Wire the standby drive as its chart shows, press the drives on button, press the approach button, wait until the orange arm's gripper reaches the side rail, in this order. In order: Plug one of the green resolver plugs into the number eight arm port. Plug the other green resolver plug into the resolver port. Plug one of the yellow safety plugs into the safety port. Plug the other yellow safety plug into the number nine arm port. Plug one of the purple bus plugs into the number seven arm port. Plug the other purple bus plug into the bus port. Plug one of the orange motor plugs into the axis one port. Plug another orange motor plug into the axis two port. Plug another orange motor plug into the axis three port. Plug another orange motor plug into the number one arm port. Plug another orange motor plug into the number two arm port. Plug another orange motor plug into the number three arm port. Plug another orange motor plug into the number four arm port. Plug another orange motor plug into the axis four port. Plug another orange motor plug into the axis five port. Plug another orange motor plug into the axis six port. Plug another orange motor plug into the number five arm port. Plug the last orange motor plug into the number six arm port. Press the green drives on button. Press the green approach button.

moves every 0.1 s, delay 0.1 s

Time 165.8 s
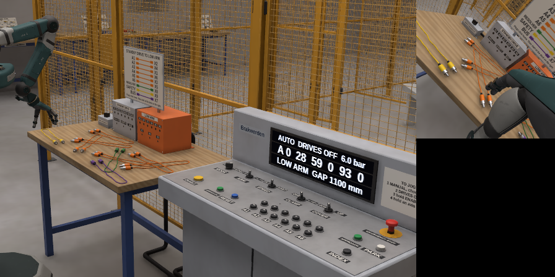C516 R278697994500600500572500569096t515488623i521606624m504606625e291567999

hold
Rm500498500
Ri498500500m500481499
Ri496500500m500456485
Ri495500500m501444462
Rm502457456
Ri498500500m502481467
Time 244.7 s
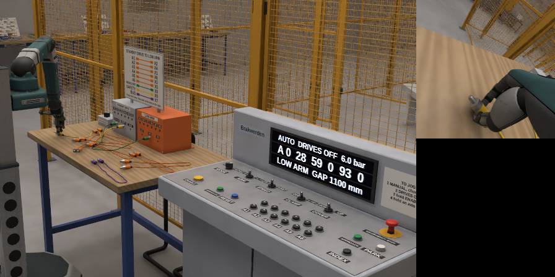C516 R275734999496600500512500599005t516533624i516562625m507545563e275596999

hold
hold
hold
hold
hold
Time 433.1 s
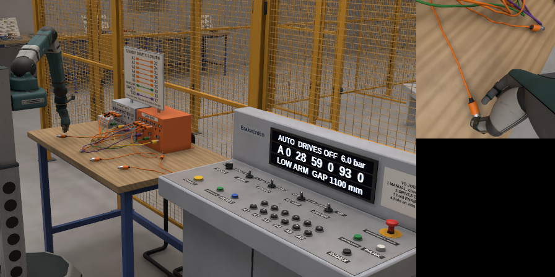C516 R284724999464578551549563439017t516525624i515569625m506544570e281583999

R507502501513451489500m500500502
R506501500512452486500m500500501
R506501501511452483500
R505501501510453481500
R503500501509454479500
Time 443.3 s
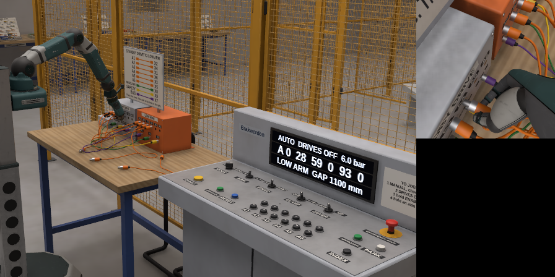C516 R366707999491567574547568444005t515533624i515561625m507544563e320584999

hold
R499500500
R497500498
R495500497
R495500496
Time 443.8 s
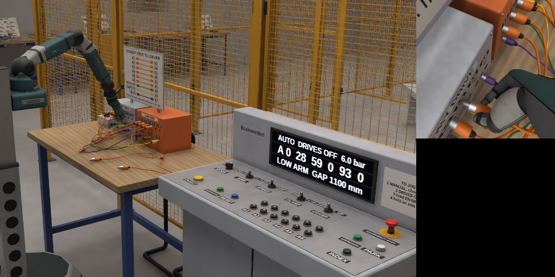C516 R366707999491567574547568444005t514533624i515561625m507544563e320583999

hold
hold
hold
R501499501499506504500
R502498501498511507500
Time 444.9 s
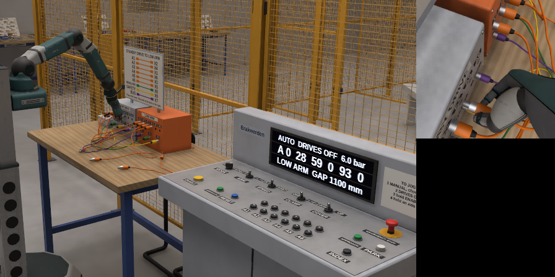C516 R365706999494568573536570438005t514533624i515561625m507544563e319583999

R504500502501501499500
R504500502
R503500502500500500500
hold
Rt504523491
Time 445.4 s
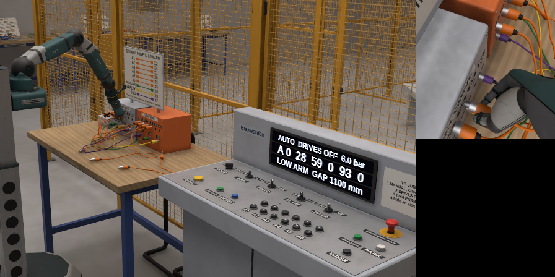C516 R367707999495567574536570439005t514533624i515561626m507544563e320584999

hold
Rt504527489i506470486
R502499502t505533484i507465481
R504499504t505534483i508464480
R506499505
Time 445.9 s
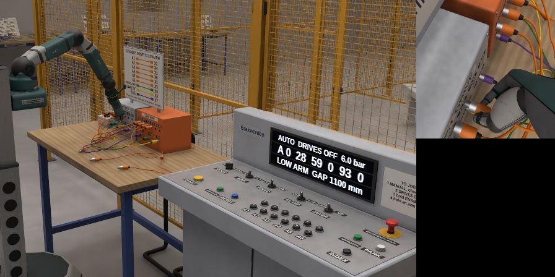C516 R367707999495567574536570439004t515533624i515561625m507544563e320584999

R507498506
R507498506
R508498507
R508499508
R509498508t508532485
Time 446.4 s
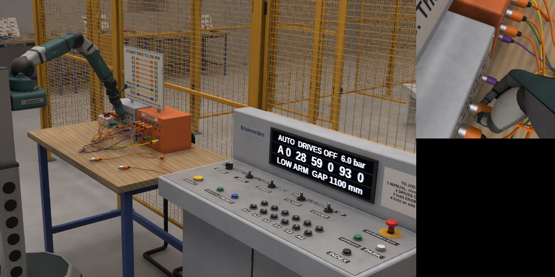C516 R369706999495567574536570438004t513535623i515562626m507544563e320586999

R507498506
Rt507533483
R504498504
R502498502
R500499500
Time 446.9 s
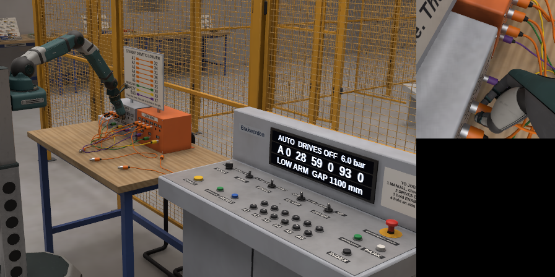C516 R369707999495568574536570438004t513534623i515562626m507544563e321587999

R499499499
R499499499
R500499499
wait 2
R501499500t502518494i504480493
Rt500501500i500499500
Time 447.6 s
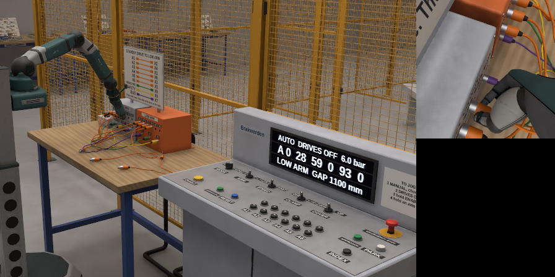C516 R369707999495567574536570439004t515534623i515562626m507544563e320586999

R501499500t500498500i500502500
Rt500496500i499504500
R500496496t501490500i500509499m500500502
R498492489500501500500t501487500i500512499m500497504
R494486482t501491500i500508499m499499509
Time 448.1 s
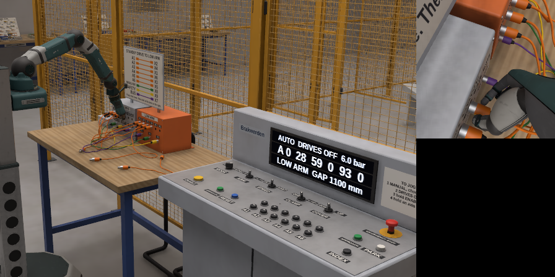C516 R369705999496567574536570439015t515527624i515569626m507544564e320585999

R490482477500499499500i500503500m500499507
R483481471500495497500i500499500m500501506
R475484464500492496500t500500501m500501503
R473492457499492496500m500501502
R474501453498494498500
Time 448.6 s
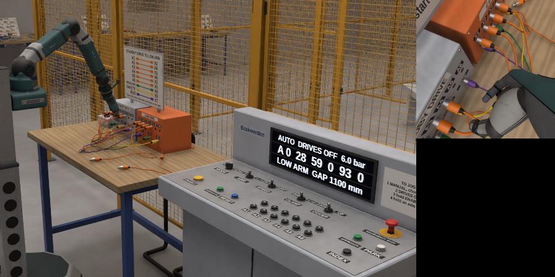C516 R360697999493567574544569442024t515520624i515574625m506543573e317570999

R476506451497496499500m500500501
R476508450497496499500
R476509449497497499500
R477509449497497499500
R479510450496497500500
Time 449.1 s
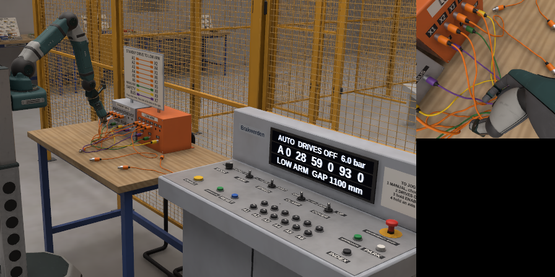C516 R346700999490570570550565443023t515520625i515574625m507544574e317561998

R480512449495497501500
R482513448494496502500
R485515448493496503500
R487516448492497504500
R488517448493497505500
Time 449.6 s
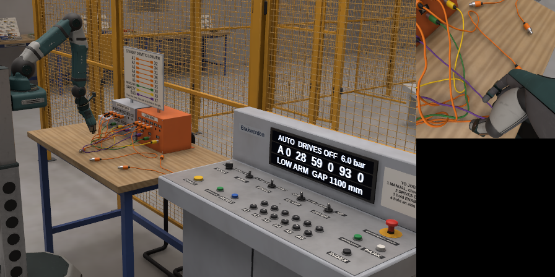C516 R336708999483577562553560440023t515520625i515574625m506544574e324562991

R489518448493498506500
R490518447494500505500
R497518446497502499500
R505518447500503491500
R517518452501503477500
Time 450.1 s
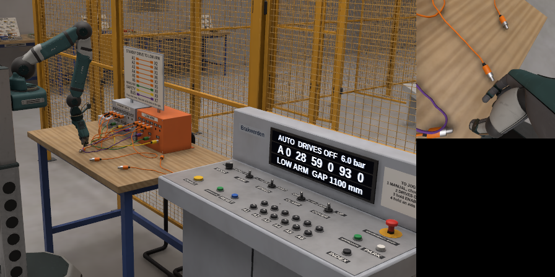C516 R331718980480581555551556435023t515520625i515574625m506544574e339571975

R530518457500503464500
R536517461497503457500
R535515466494502457500
R521508479495502472500
R507502492498501489500
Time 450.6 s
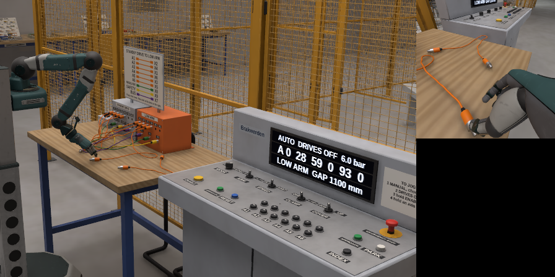C516 R349726959534579551572513431023t515521625i515574625m506544574e354605951

hold
hold
hold
hold
R501500500
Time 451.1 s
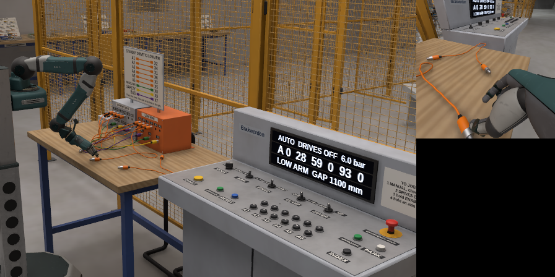C516 R350726958539577550572509431023t515521625i515574625m506544574e355611949

hold
hold
hold
R500505512505500495500
R500511522510500491500
R500517521510500493500
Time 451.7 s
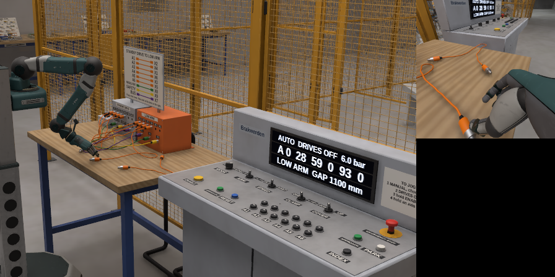C516 R350727960541575552572509431023t515521625i515574625m506544574e355613951

R500519513507500495500
R501517505
R501513501
R501507501
hold
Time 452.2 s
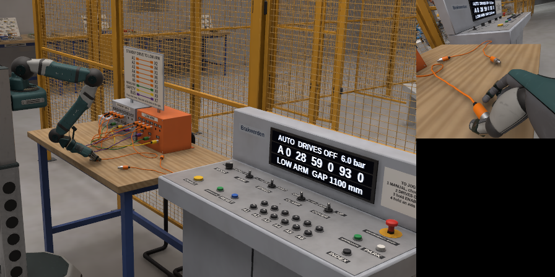C516 R351735967547565560573510432023t515521625i515574625m506544574e354628958

hold
hold
R500501500
Rt500506500i500496501
hold
R500502500t500506500i500496500
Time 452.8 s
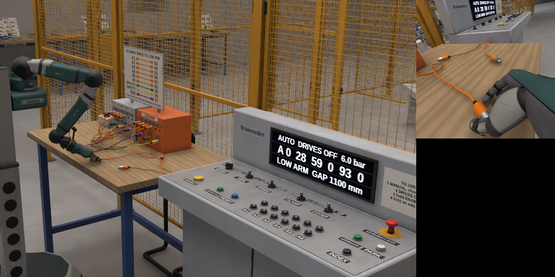C516 R351736967547565560573510432020t515523625i516573626m506544574e354628958

Rt500505500i500493500
Rt499505500i499493500
Rt500505500i499494500
Rt500505500i500492499
Rt500501500i499495499
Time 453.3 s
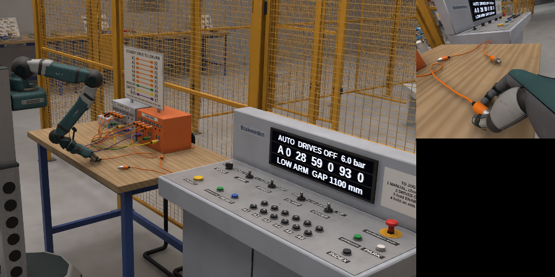C516 R351736967547565559573509432010t515530625i516567626m506544574e354628958

Rt500505498i500491497m500500499
Rt501511496i501487496m500500497
Rt501514495i502485495
Ri502487497m500500497
R502500499498499502500m500500497
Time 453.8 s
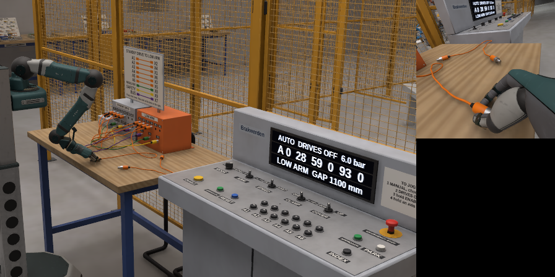C516 R351736967547565559573510432006t515532624i516563625m507544571e354628958

R507499496493497505500i502487496m500500497
R513498491489495508500t502510498i501490497m500500497
R518497487486493509500t502509498i501492497m500500497
R520497485485491509500t502505499i500496499m500500497
R520497484485491508500t501506499m500500497
